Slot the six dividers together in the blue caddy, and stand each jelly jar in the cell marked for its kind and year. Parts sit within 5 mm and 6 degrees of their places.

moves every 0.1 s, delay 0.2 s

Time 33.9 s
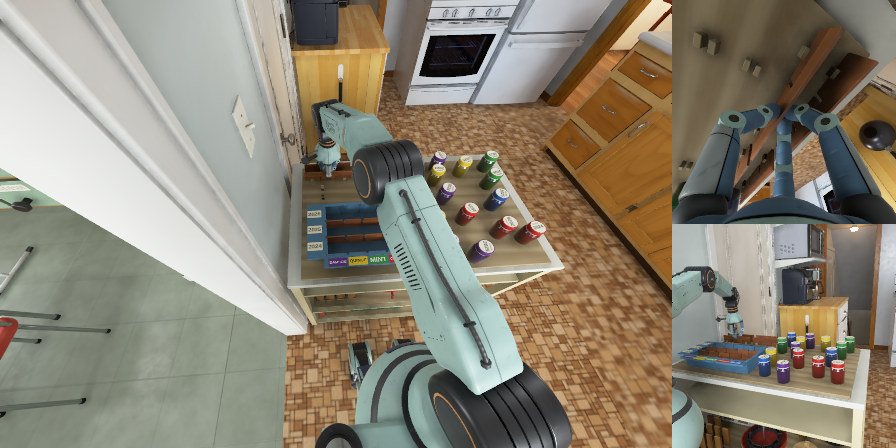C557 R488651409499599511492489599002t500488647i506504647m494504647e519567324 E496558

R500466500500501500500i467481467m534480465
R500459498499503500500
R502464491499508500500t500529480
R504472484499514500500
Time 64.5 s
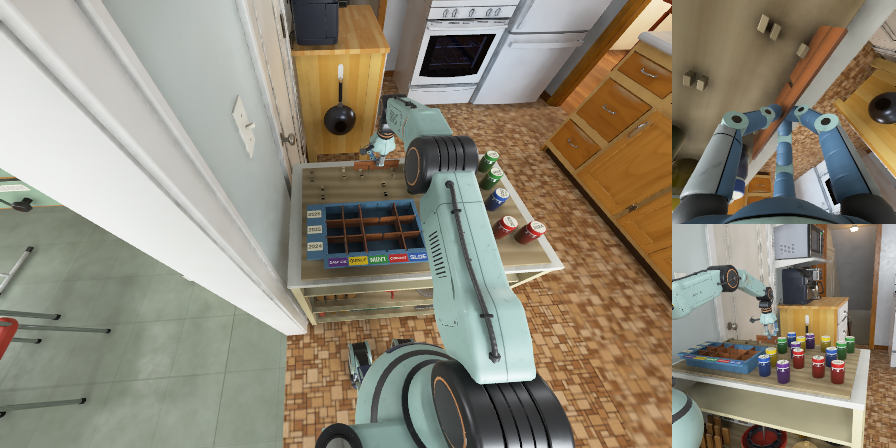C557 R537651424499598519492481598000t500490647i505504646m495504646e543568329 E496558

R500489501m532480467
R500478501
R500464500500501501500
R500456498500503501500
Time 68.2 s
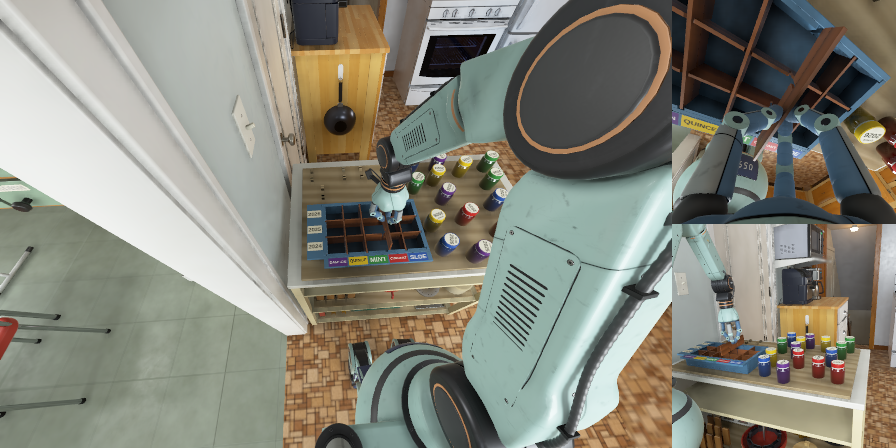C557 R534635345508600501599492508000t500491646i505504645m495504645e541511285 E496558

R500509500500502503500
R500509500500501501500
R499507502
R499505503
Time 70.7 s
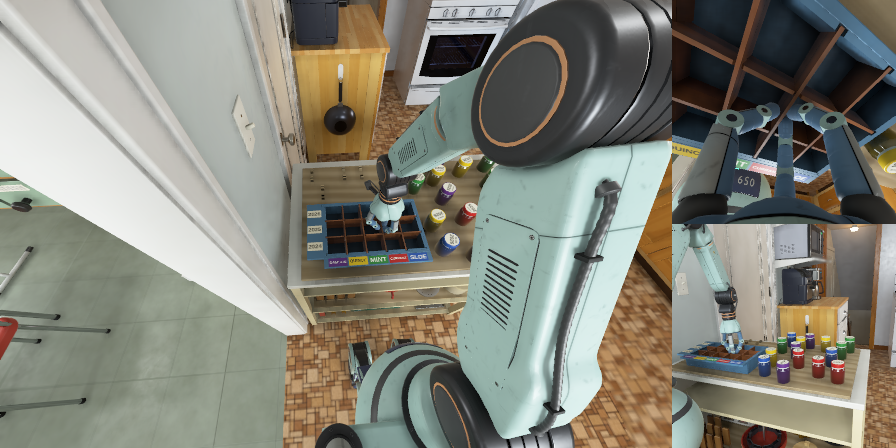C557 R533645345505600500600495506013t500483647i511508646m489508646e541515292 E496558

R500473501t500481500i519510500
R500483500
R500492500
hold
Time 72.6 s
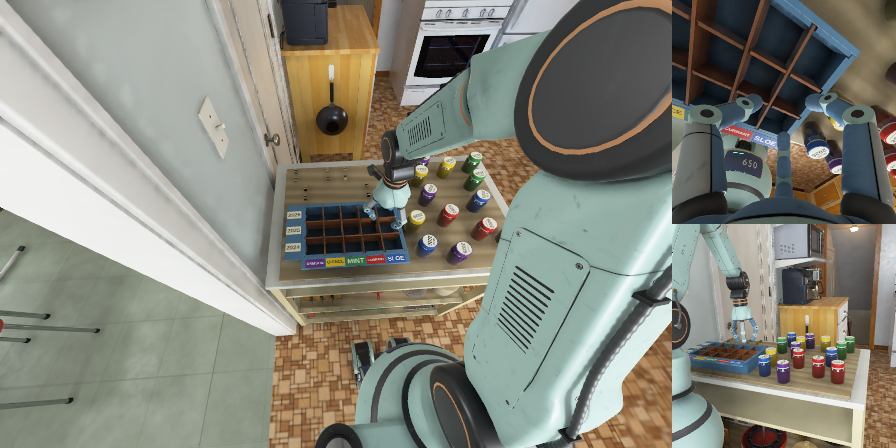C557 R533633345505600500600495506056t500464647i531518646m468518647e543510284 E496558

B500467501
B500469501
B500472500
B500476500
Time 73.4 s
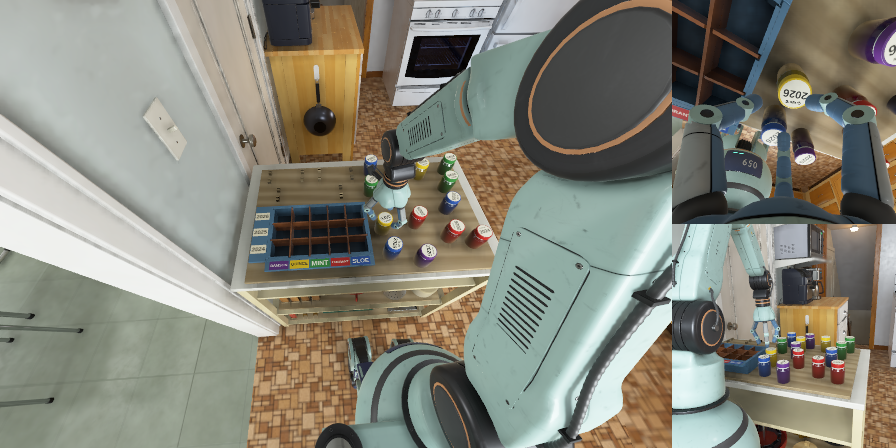C557 R533633345504600500600496506056t500464647i531518646m468518647e542510284 E496558

hold
hold
hold
hold
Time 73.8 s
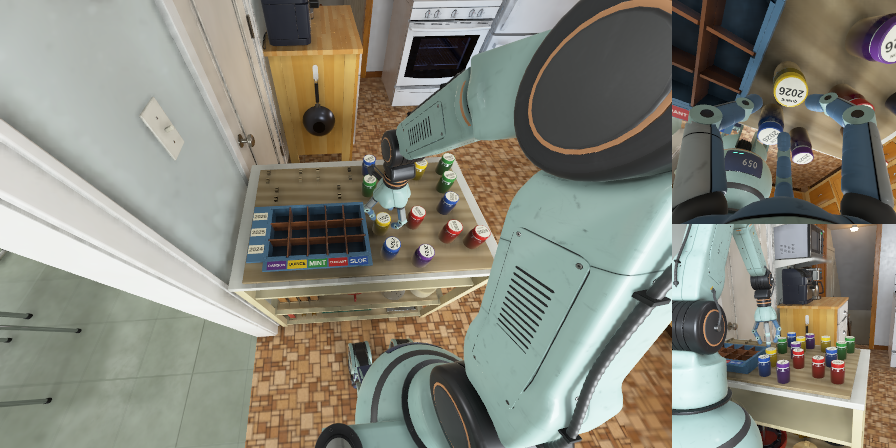C557 R533633345505600500600495506056t500464647i531518646m468518647e543510284 E496558

R505500509500494500500
R509500517499487500500
R510501518499484501500
R509501516499482501500
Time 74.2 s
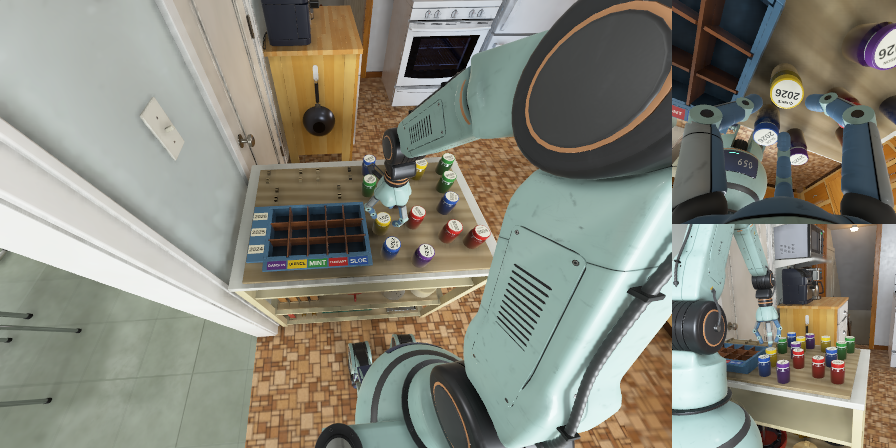C557 R535633349504600500599496515056t500464647i531518646m468518647e543511286 E496558

R508500515500481501500
R507500515500481500500
R508500515500481500500
R508500515500481501500
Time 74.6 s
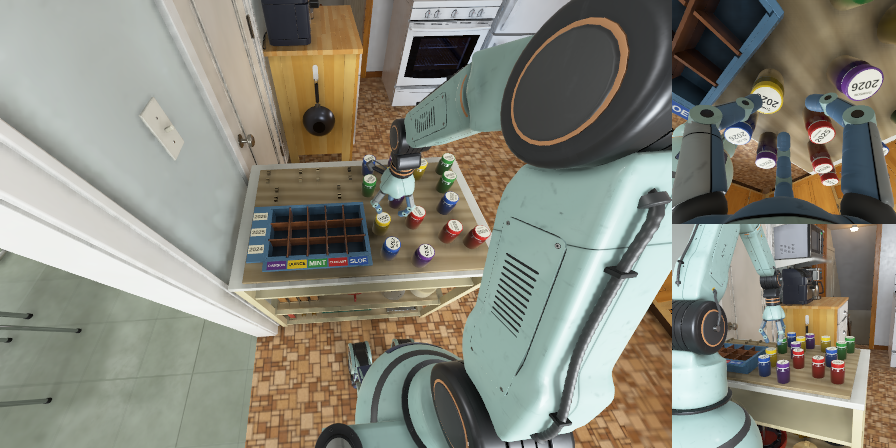C557 R538633355503600500592497539056t500464647i531518646m468518647e544513290 E496558

R508500514500482501500
R508500514499482500500
R507500515499481500500
R507500515500481501500
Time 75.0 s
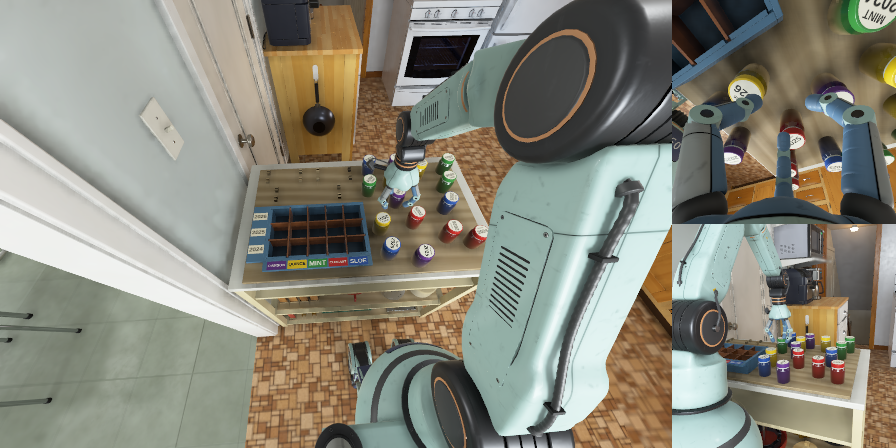C557 R542633362502600500575499566056t500464647i531518646m468518647e545517295 E496558

R508500515500481501500
R508500514500482501500
R508500514500481500500
R508500515500481500500
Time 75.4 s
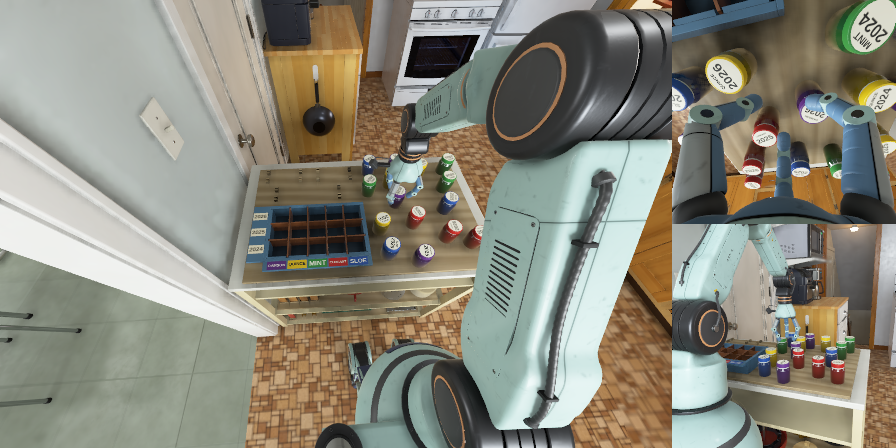C557 R545633368501600500554500584056t500464647i531518646m468518647e547520298 E496558

R508500516500481501500
R508501515500482501500
R508500514501486500500
R507500514501491500500
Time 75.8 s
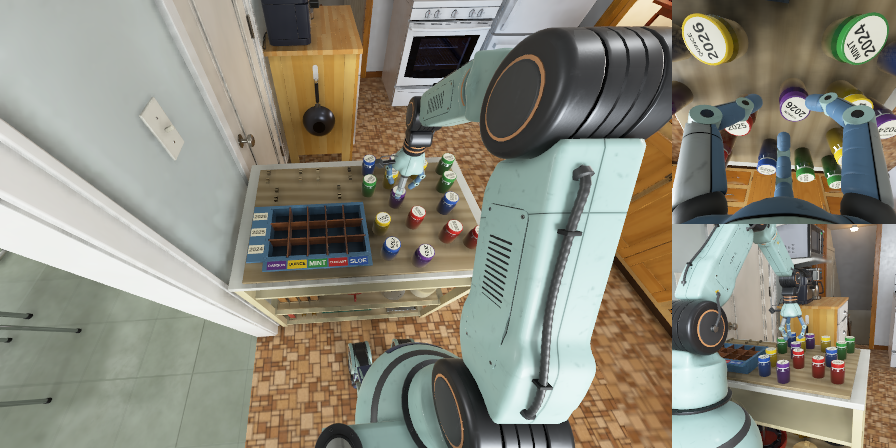C557 R549633375500600500527500596056t500464647i531518646m468518647e549523302 E496558

R504500509500495500500
hold
R500500500
hold
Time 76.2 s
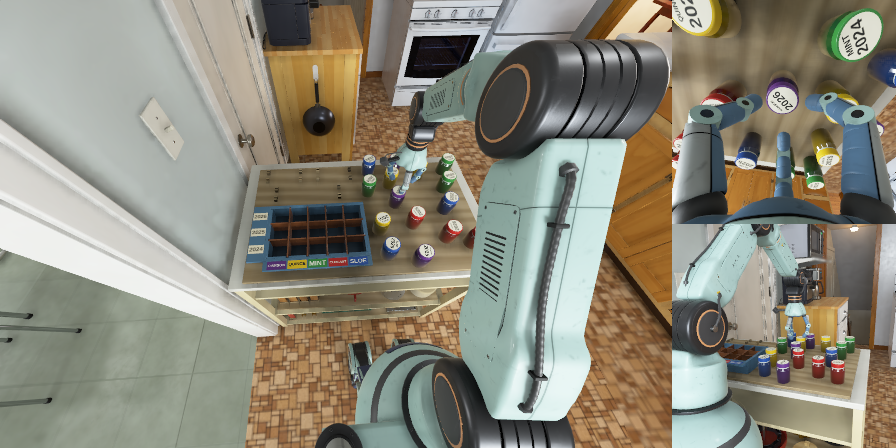C557 R551633379500600500518500598056t500464647i531518646m468518647e549526305 E496558

hold
R500512499
R500523498t500505500i496498500m505498500
R500524498
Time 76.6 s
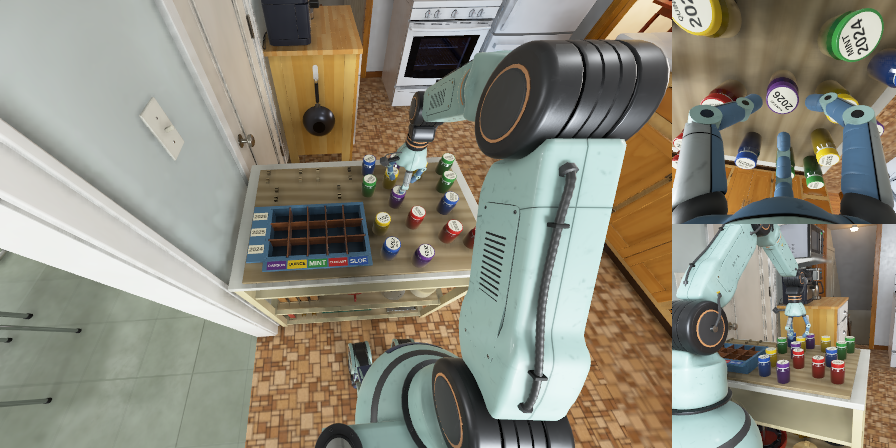C557 R551633379500600500519500598056t500464647i531518646m468518647e549526305 E496558

R500519499t500505500i496498500m505497500
R500510500501501500500t500505500i496498500m505497500
Rt500501500i496497500m504497500
R500501500i501500500m505497500
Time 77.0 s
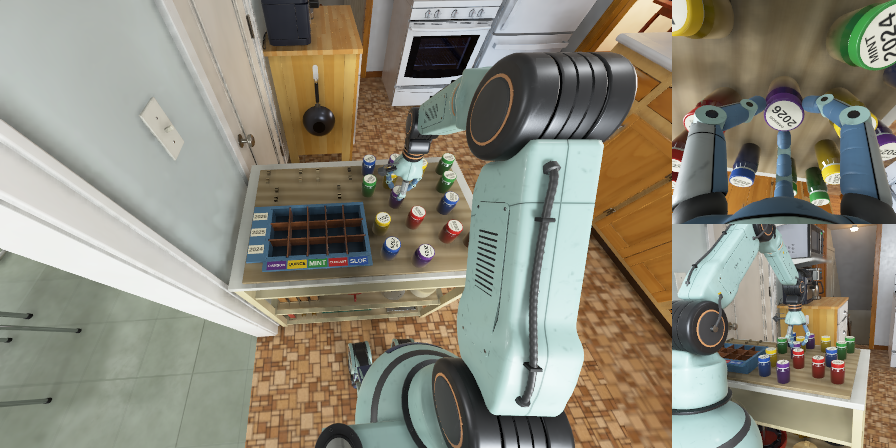C557 R551643378500600500519500598046t500469647i527516646m474515647e549529308 E496558

R500501500t500505498i495497498m506497498
Rt500514495i485491494m515491493
Rt500522492i475485488m524486487
R500498500t500523491i473484486m526485485
R500486500
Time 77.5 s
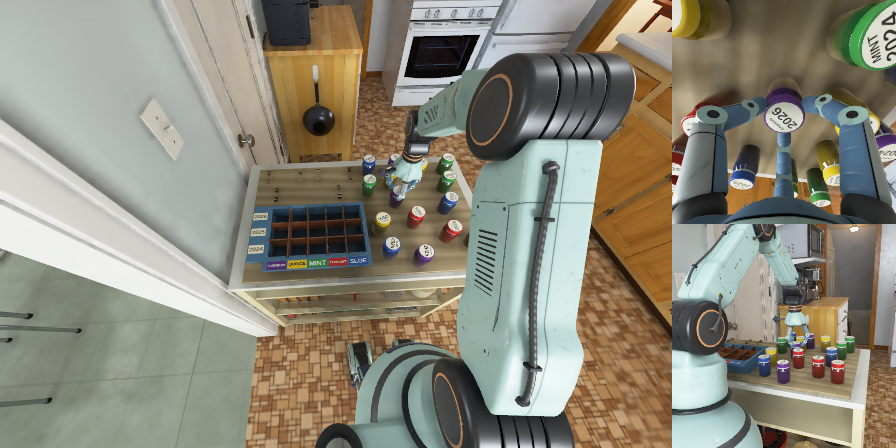C557 R551643378500600501519499598042t500471646i526515646m476514646e549529308 E496558

R499471500t500521491
R496458499
R490452498
R476458495
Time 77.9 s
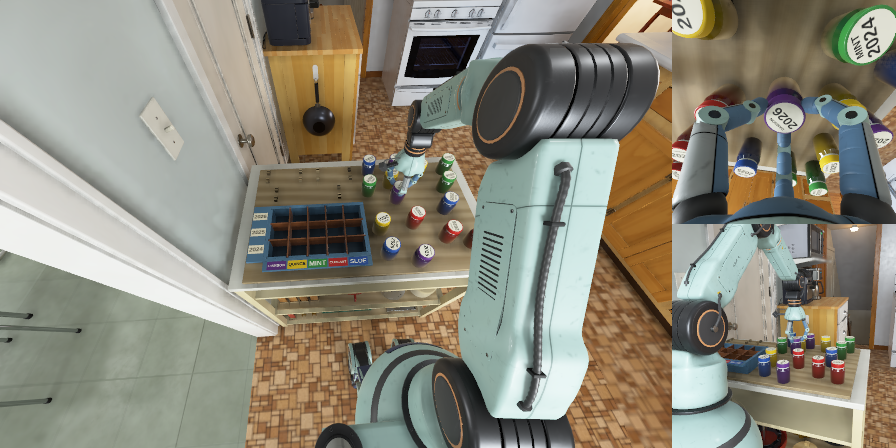C557 R550632378500600501519499598041t500472646i526515646m477514646e549525304 E496558

R462471491
R452484489
R447494488
R447499488
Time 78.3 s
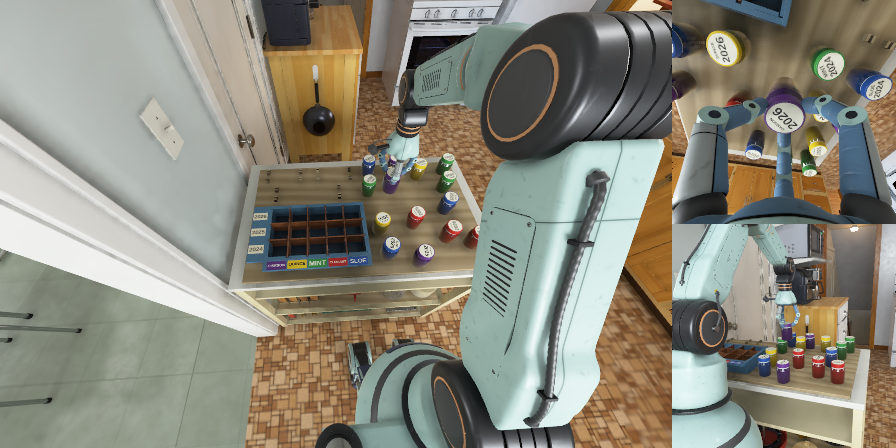C557 R535619375500600501519499598041t500472646i526515646m477514646e543519297 E496558

R447500488
R447500487
R446500487
R446499488
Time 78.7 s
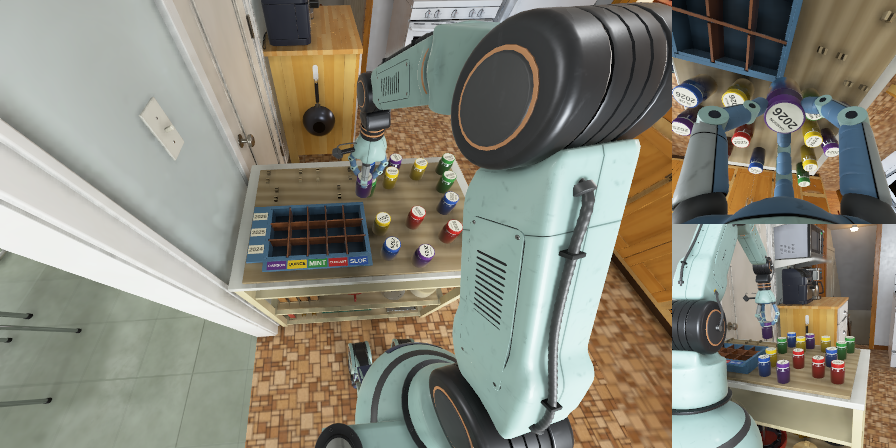C557 R512619369501600501519499598041t500472646i526515646m477514646e535518294 E496558

R446499488
R446499488
R447500487
R448500487
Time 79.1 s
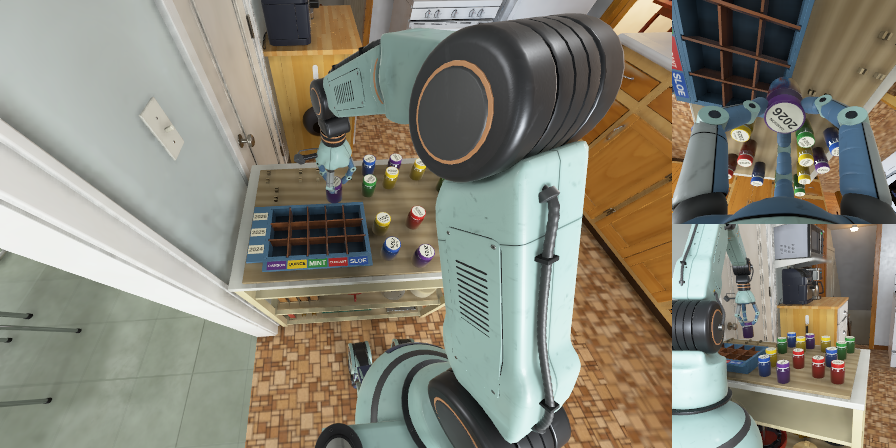C557 R488619364501600501520499598041t500472646i526515646m477514646e525520294 E496558

R447500488
R447500488500499501500
R447502488
R455510490
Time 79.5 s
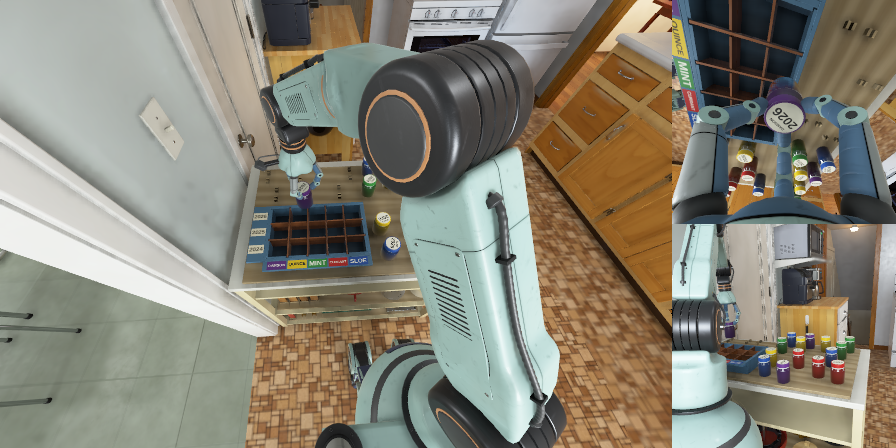C557 R465619358501600501519499598041t500472646i526515646m477514646e514525294 E496558

R464518491
R480519495
R494515499
R501508500
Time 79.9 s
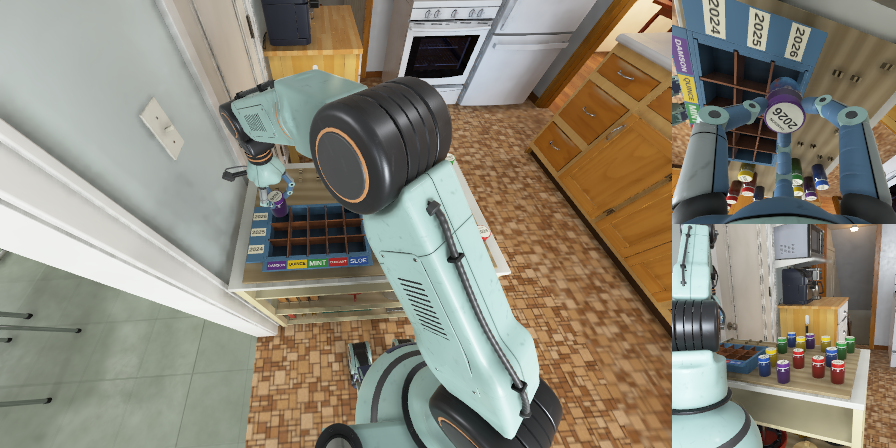C557 R450625354501600500519499598041t500472646i526515646m477514646e506531295 E496558

hold
hold
R500499500
hold
hold
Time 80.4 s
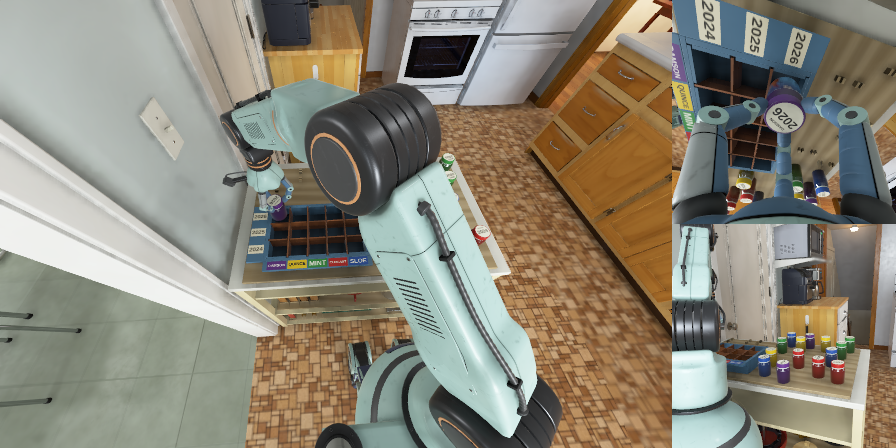C557 R450627354500600501519499598041t500472646i526515646m477514646e505532296 E496558

R501502501
R502504502499500501500
R502508501
R501511501
R500517500
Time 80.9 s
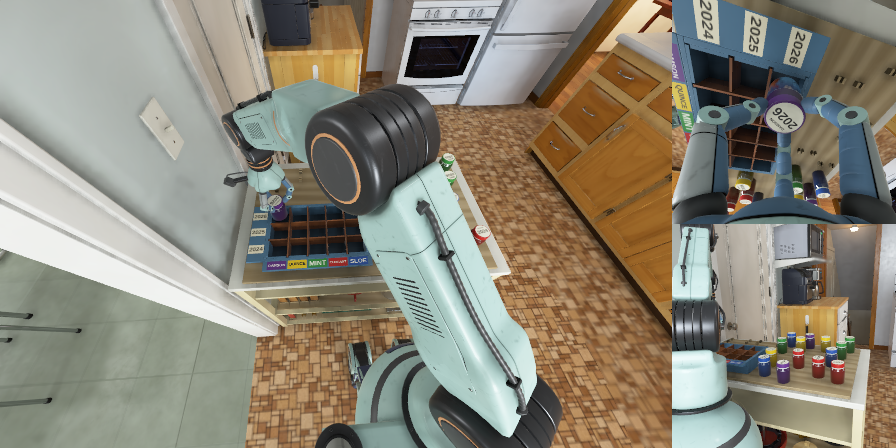C557 R450629355499600500519500598041t500472646i526515646m477514646e505533297 E496558

R500521500
R500519500
R500516500i474483485
R500510500
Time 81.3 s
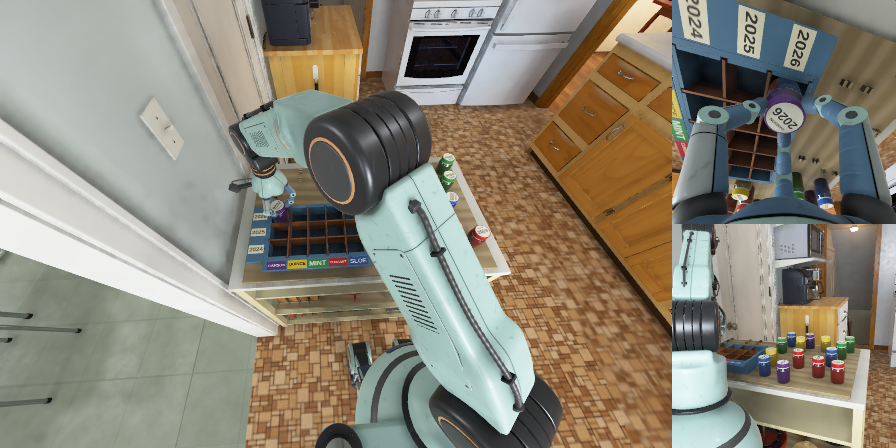C557 R450637355499600500519501598041t500472646i526515646m477514646e504536299 E496558

R500505500
R501502499
hold
hold
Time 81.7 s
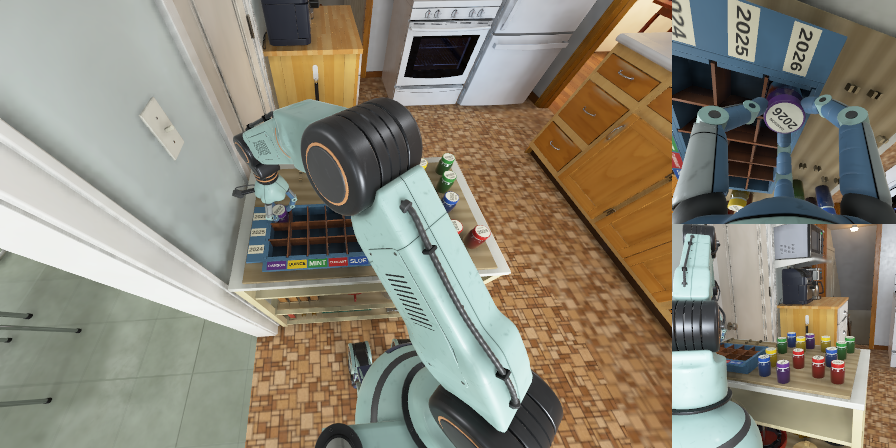C557 R450641355499600500519500598041t500472646i526515646m477514646e503537299 E496558

hold
Rt500516494i479487491m519489491
R500500500t500506499i493495498m507496498
R500499500t500499500i501500500m499500500
R500497500t500497500i503501500m497501500
R503488499t500495500i504502500m496502500
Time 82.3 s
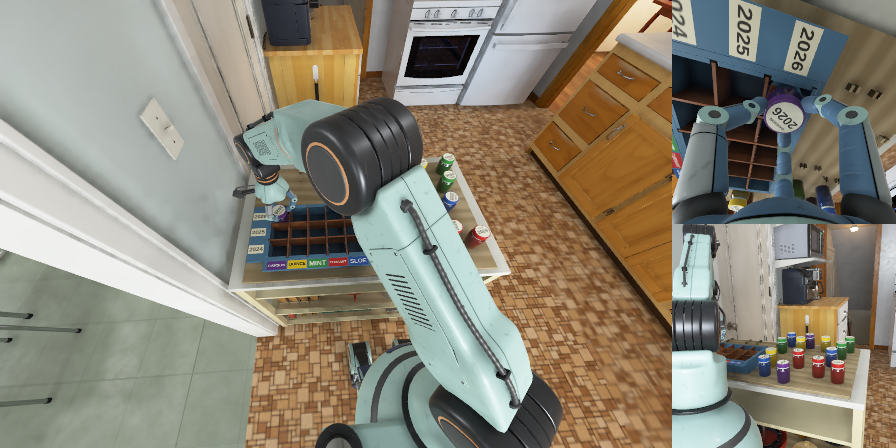C557 R450640355499600500519500598042t500471647i527515646m476514646e503537299 E496558

R508479498t500494500i505503500m493504500
R524480493i505503500
R540487488t500498500i501501500
R549494485
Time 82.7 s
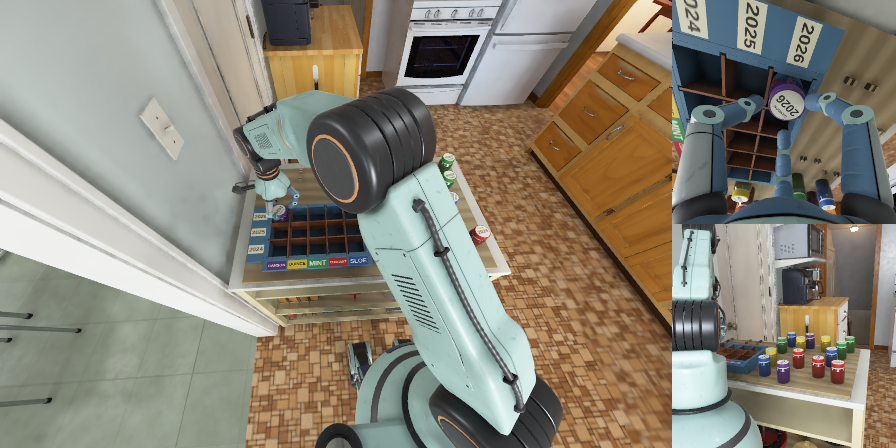C557 R455634353499600500519500598056t500464647i532518647m470517647e508531296 E496558

R550498485
R549499485
R549500485
R550500484
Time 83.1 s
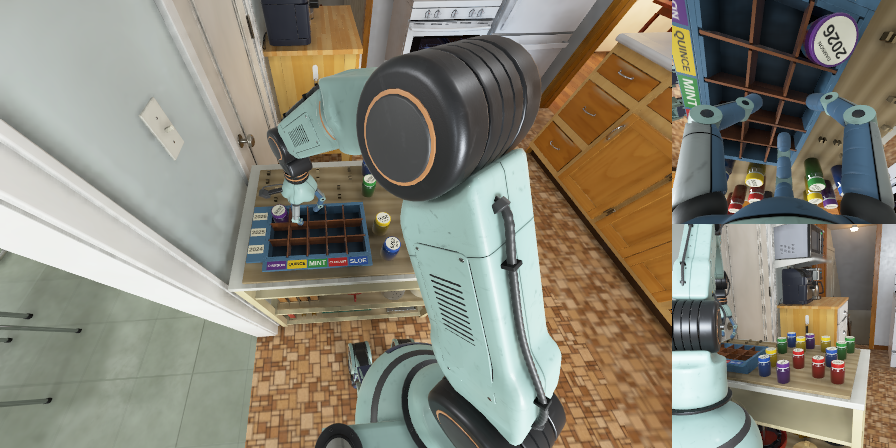C557 R477632347499600500519500598057t500464647i532518647m468518647e520519290 E496558

R549500485
R549500485
R550500485
R550499485
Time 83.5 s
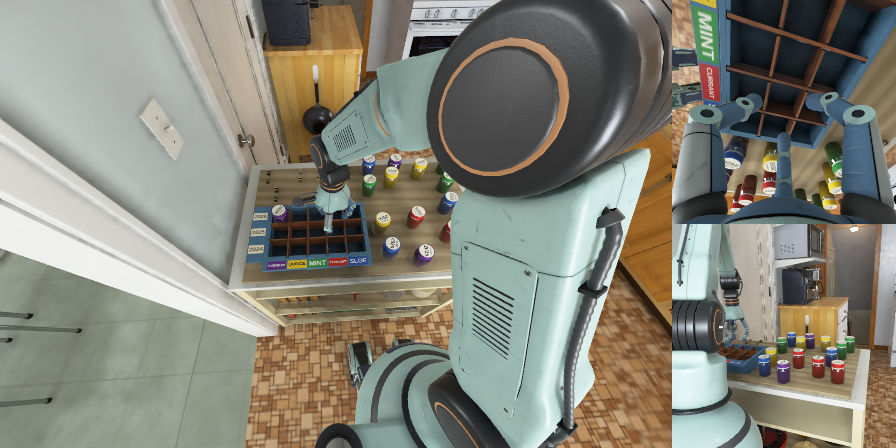C557 R499633340498600500519500598057t500464647i532518647m468518647e531512284 E496558

R551500485
R550500485
R550500485
R550500485
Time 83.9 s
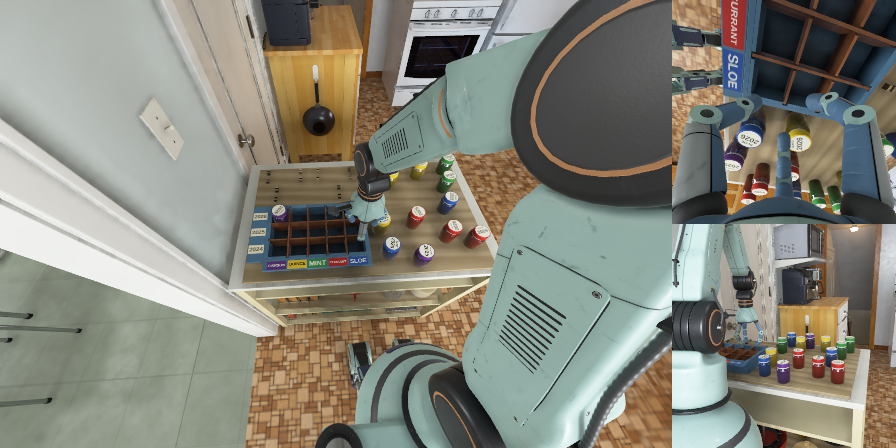C557 R521633334498600500519500598057t500464647i532518647m468518647e540507277 E496558

R550500485500500498500
R550500484
R549500485
R547500486
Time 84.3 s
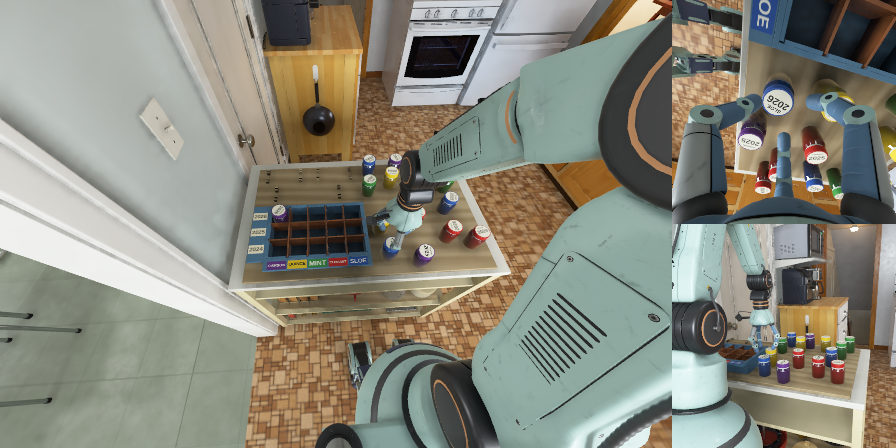C557 R540633328499600500519500598057t500464647i532518647m468518647e545505273 E496558

R542500488
R533500490
R521500494
R510500498
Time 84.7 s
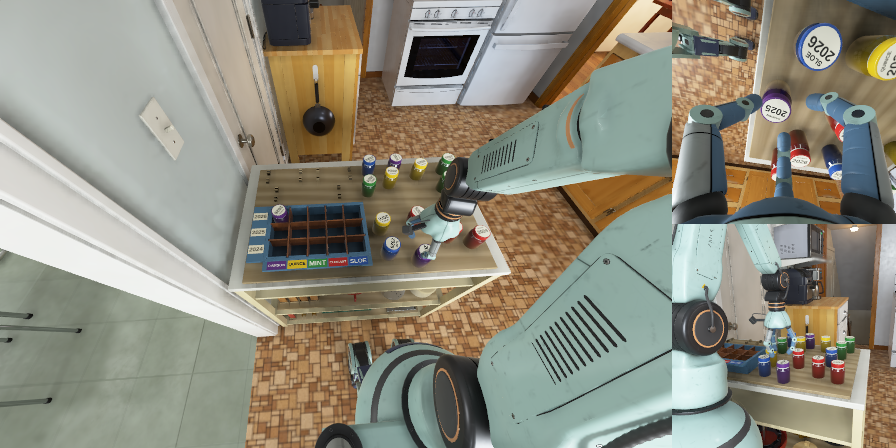C557 R559633322499600500519500598057t500464647i532518647m468518647e550503268 E496558

hold
hold
hold
hold
